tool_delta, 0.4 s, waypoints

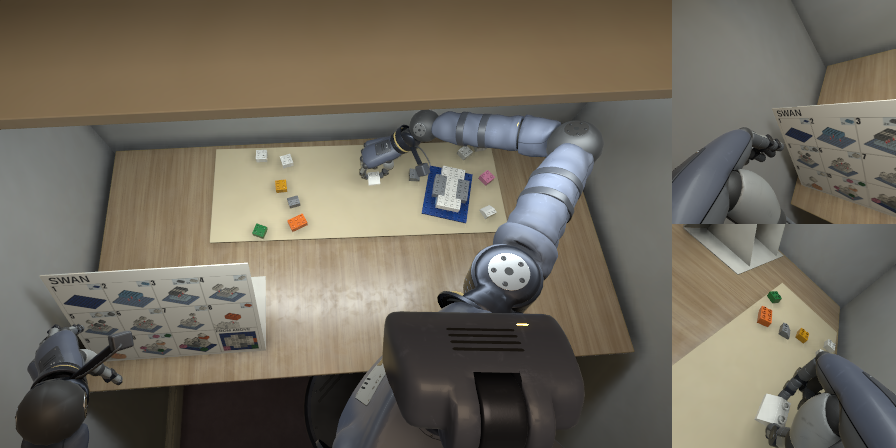R 119 1003 547, 0 100 0, -99 0 -11, 15, tips 15 24 124, 15 65 125, 7 44 65, -10 41 58, -21 40 53. L -402 758 59, 0 100 0, 74 0 -68, 96, tips 15 12 123, 21 -106 124, 4 -106 125, -13 -107 122, -28 -104 102. Camera 1098, 2 93 37, 100 -2 0

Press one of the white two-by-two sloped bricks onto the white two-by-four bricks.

R495406497501500515485t503522494i503479493m500501498r499501499l500501498 L500500500
